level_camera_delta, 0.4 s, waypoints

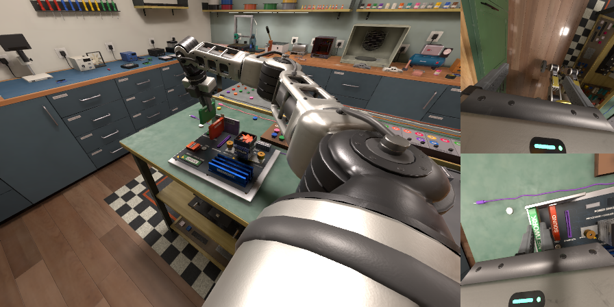R -89 286 625, 16 95 26, 86 0 -51, 13. L -499 120 -204, 0 100 0, 57 0 82, 110. Base. Head -55 40. Camera 437, 0 64 77, 100 0 0

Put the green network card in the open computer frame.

R499551500500500500487 L500500500 B500500500
